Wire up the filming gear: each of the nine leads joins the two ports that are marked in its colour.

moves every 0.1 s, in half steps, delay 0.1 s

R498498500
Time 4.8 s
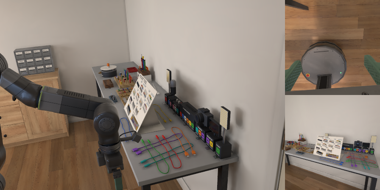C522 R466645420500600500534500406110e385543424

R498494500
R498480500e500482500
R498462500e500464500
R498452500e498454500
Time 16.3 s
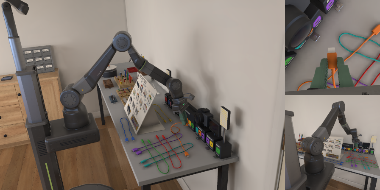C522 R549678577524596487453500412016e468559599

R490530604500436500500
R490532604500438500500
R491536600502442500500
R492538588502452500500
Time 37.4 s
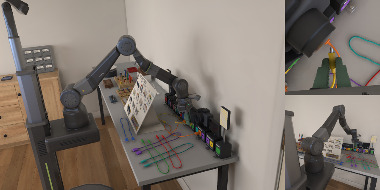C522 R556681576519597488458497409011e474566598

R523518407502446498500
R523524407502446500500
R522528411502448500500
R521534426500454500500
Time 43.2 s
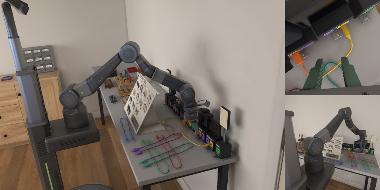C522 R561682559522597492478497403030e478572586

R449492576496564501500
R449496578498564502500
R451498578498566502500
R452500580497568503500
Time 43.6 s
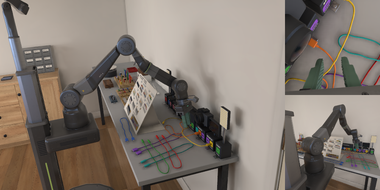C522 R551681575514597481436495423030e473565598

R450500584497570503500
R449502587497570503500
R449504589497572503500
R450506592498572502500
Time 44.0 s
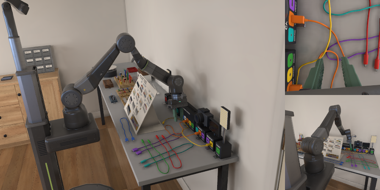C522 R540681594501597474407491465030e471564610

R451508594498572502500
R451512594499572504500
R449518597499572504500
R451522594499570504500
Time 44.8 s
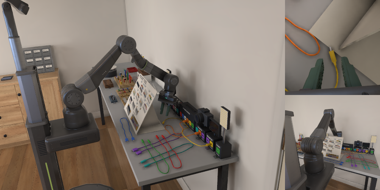C522 R522690631474595485419487557030e471570630

R493516508502512500500
R498504500502504500500
hold
hold
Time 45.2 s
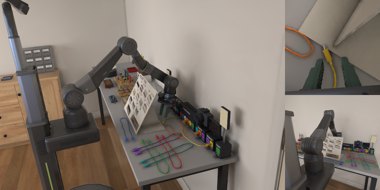C522 R521693633472595487424486563030e472572631

hold
hold
R498500498
hold
R500500498
R500498498
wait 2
R499504494500492502494
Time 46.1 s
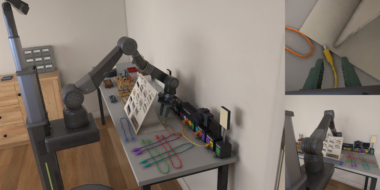C522 R521693632472595487424486563030e472572631

R498512490503484503500
R498514490503482503500
R498514490503482503500
R497520495502488502500
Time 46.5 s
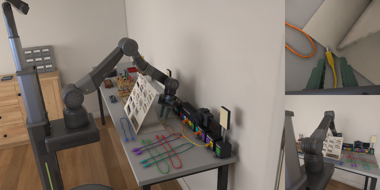C522 R521695631471595485418483554024e473573631

R498528498
R496528501
R496524501
R496520501
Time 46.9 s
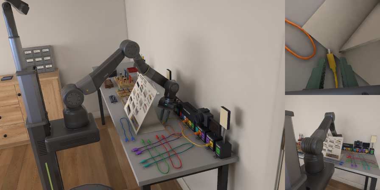C522 R521701630471595485416482551024e475577631

R498516500
hold
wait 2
R500500498500500500475
R502500498
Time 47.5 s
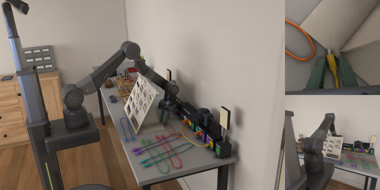C522 R521704631471595485416483551024e476579632

hold
hold
hold
hold
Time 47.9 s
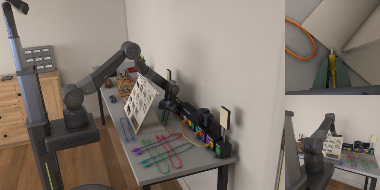C522 R521704630471595485416482551011e476579632

hold
R500474500
R503446503
R521418512502500498500
R543408517503500497500
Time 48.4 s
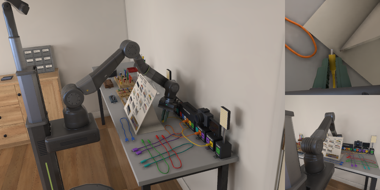C522 R521699631472595485416483551011e474576631

R567414516505502497500
R581432507507498496500
R579456485505478497500
R564476466503454495500
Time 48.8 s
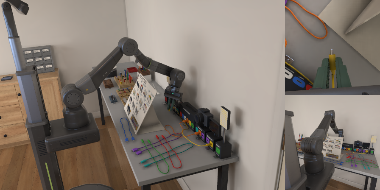C522 R535681634474596489415483550011e474573629

R544490458499436494500
R527496455498424492500
R516502458498418492500
R512506459498416492500
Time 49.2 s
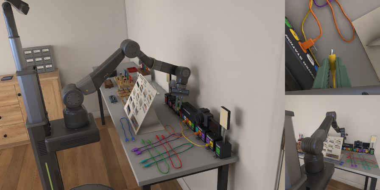C522 R546678626484597480401486509011e475575627

R509508463498416492500
R507510466499418494500
R505512468501418494500
R504512469503418493500
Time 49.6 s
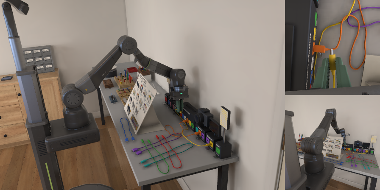C522 R548680617503597475414490450011e472569624

R500514471503420493500
R498514474503422493500
R497518476503424495500
R495518478505428495500
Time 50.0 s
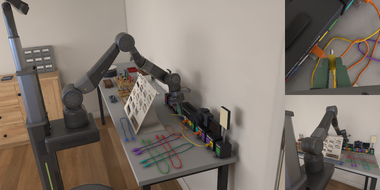C522 R549684611520597485457495410011e470564618

R496522480505432497500
R494524483503436497500
R495526485504446499500
R497528488502458500500
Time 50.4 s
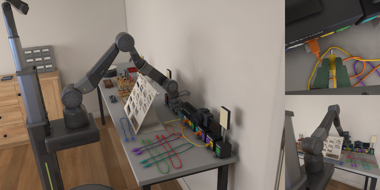C522 R548688607527596501507499400011e471563612

R503530495502476500500
R504528501
R502518502
hold
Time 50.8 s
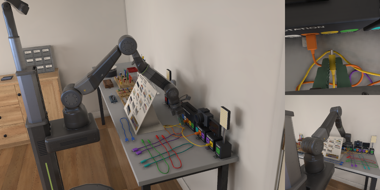C522 R549695606526596508527500404011e474567609

hold
hold
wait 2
R498498502
hold
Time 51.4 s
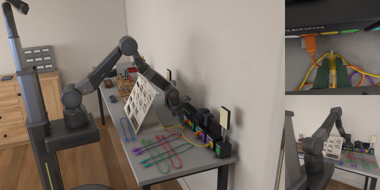C522 R549696606527596507526500404011e475568609

hold
hold
R509498504
R520496508
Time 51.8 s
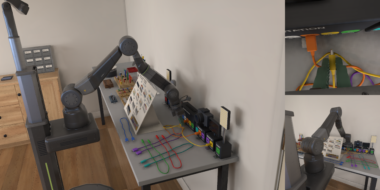C522 R549696606526596507526500404011e475568609

R524498507
R520498506
R515498505
R513498503
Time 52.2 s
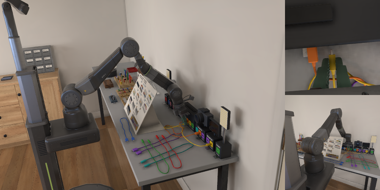C522 R554696607526596507526500404011e476570610

R511498504
R511498504
hold
hold
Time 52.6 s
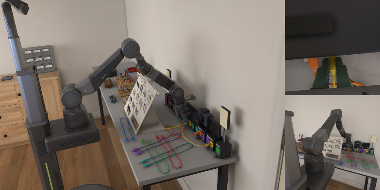C522 R556696608526596507526500404011e477572610

hold
R511496504
R520496506
R524496507
R526496509
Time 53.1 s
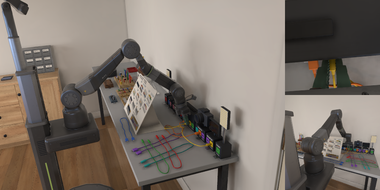C522 R557696608525597507526500404011e478573610

R522496506
hold
R520496506
hold
R518496506
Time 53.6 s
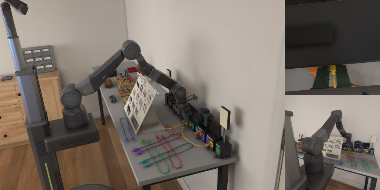C522 R558696608523597507526500404010e479574611

R507496503
R498498500
R496498499
hold
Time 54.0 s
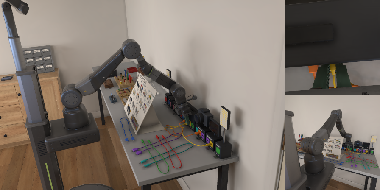C522 R558696608526596507526500404010e478573611

hold
hold
R496496501
R494496499
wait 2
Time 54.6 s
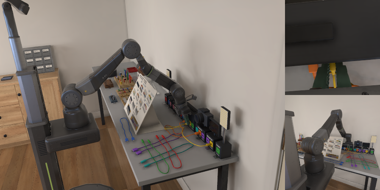C522 R558696608527596507526500404010e478573610

R498498500
hold
hold
hold
R498498500
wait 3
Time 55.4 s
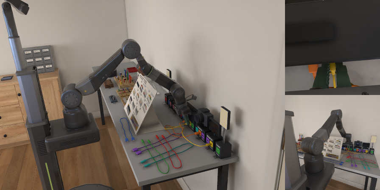C522 R558696608527596507526500404010e478573610

R498498500500500500510
hold
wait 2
R496492499
R489470496
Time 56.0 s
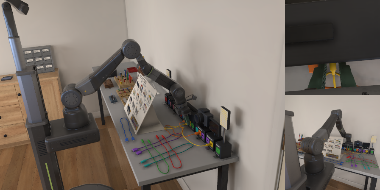C522 R558696608526596507526500404020e478573610

R478448492500494498500
R453446481501472496500
R431456472501452496500
R423468463503444495500
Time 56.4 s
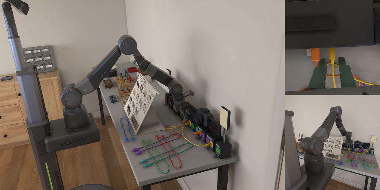C522 R553688606527596510535500406020e473565608

R422478461503444495500
R422488459505442495500
R421492457505440495500
R421494456505438497500
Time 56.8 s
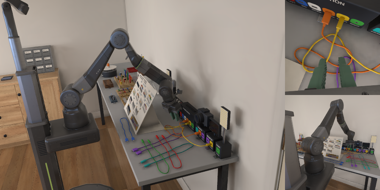C522 R536683598524594523570500429020e465555598

R417498454505436497500
R414504451505434497500
R413510449508432498500
R411516449508432500500
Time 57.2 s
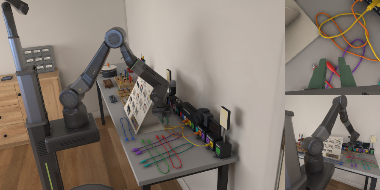C522 R519683588513592536595499468020e461552587

R411522449506434501500
R421526456506440501500
R435530465504450501500
R459530478502464502500
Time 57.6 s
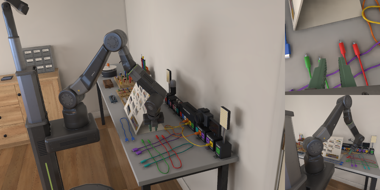C522 R501687577493590543599500515020e462555578

R478524490502478500500
R489514498500490500500
hold
R498498502500500500500
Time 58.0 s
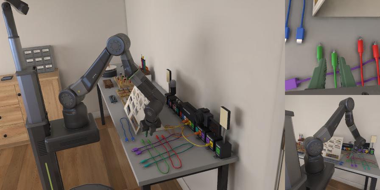C522 R495693574485589543594500533020e465559575

hold
R500502502
R500518510500506500500
R502536518500508500500
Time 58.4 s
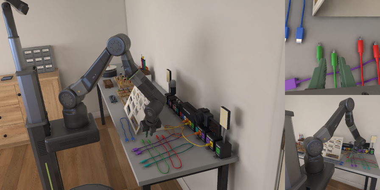C522 R495693574485589543594500533020e466559575

R501544514500506500500
R499540506
R498528500
R498516500
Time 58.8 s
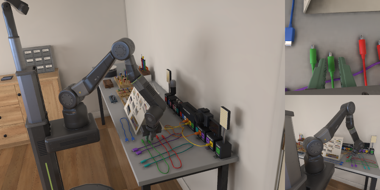C522 R496702577486589544596500529020e471565575

R498508500
hold
R498498500
hold
hold
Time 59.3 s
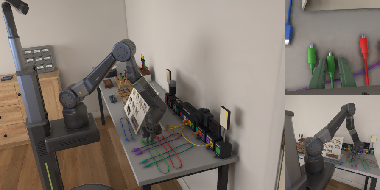C522 R496704577486589544596500529020e472567574

hold
R498498502
hold
hold
R498498502500500500479
R496498501
R494500499
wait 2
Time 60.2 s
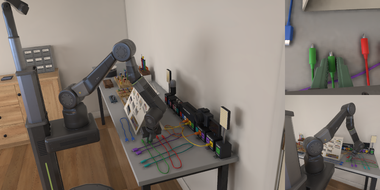C522 R495704577486589544596500529011e472567574

hold
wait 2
R498472502500502498500
R500444500500506498500
R509412496498520500500
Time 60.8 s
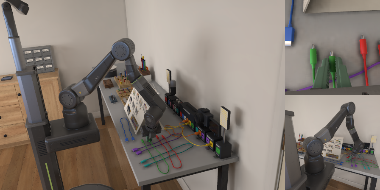C522 R496700577488589544596500528010e471565575

R526396488500534502500
R549400473500544500500
R572422456500552500500
R588452442502558500500
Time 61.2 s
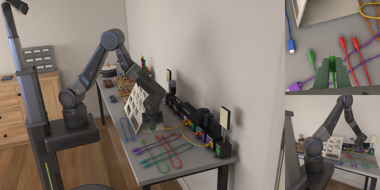C522 R504680572499589545600500502010e459552575

R596476434502560500500
R600494430500560498500
R599506428498558498500
R597516426500558498500
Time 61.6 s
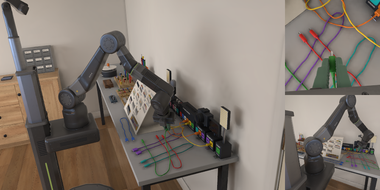C522 R525676557519589541591500458010e459555570

R595522427500560498500
R593528427500558498500
R593532429498556498500
R593536429498556500500
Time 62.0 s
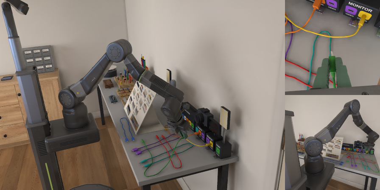C522 R545681541534589530565501424010e466565564

R590540434500554500500
R579542446500546498500
R563542460498538498500
R541538481498524498500
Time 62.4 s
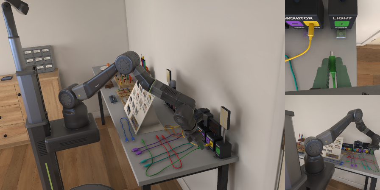C522 R564690528542589516533501406010e476579560

R520534496
R505520503
R498506502
hold
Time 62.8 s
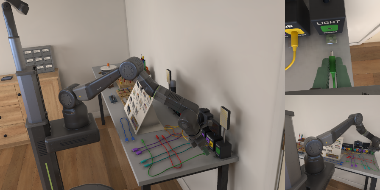C522 R568696526544589512527500404010e480587560

hold
R511498506501500496500
R526498509502500491500
R531498510
R529498510
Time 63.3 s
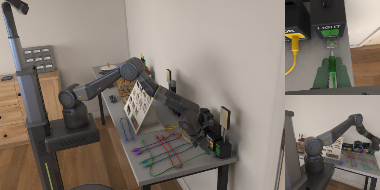C522 R571696527546588513527500404010e481588560

R522498510500500498500
R518498506
R513498505
R511498506
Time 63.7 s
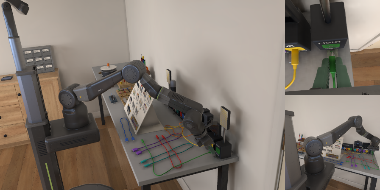C522 R577696529548587513527500404010e483592561

R511496506
R511496504
hold
hold
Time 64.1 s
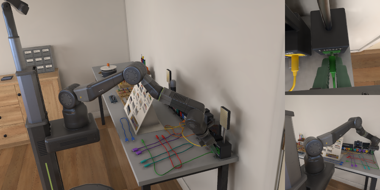C522 R579696529547587513527500404010e484594562

hold
R511496504
R518496506
R522496508
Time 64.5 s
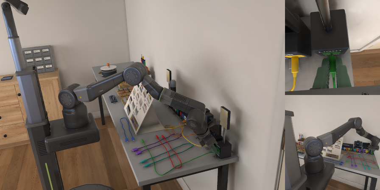C522 R580696529546588513527500404010e484595562

R526496509
R524496507
R520496506
hold
